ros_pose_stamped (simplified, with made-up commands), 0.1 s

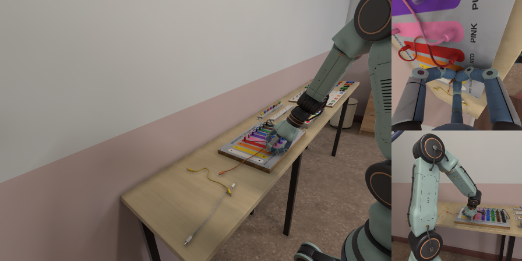R 362 -125 35, 46 24 -85, -77 59 -25, 3, tips 0 -11 133, 5 3 129, -10 7 133. Base. Camera 53 584 495, 66 -62 -42, -72 -69 -9
pose: {position: {x: 0.3625, y: -0.1250, z: 0.0349}, orientation: {x: -0.455, y: 0.848, z: -0.004, w: 0.271}}
gripper: {position: 0.0027}
thumb: {thumb_x: 0.0000, thumb_y: -0.0108, thumb_z: 0.1331}
index: {index_x: 0.0046, index_y: 0.0028, index_z: 0.1294}
middle: {middle_x: -0.0098, middle_y: 0.0067, middle_z: 0.1332}
base: {forward: 0.0000, left: 0.0000, turn_left: 0.000}

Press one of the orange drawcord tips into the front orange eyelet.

pose: {position: {x: 0.3627, y: -0.1259, z: 0.0338}, orientation: {x: -0.459, y: 0.851, z: -0.003, w: 0.254}}
gripper: {position: 0.0000}
thumb: {thumb_x: 0.0000, thumb_y: -0.0029, thumb_z: 0.1280}
index: {index_x: 0.0027, index_y: 0.0016, index_z: 0.1282}
middle: {middle_x: 0.0001, middle_y: -0.0023, middle_z: 0.1241}
base: {forward: -0.0001, left: 0.0001, turn_left: 0.000}
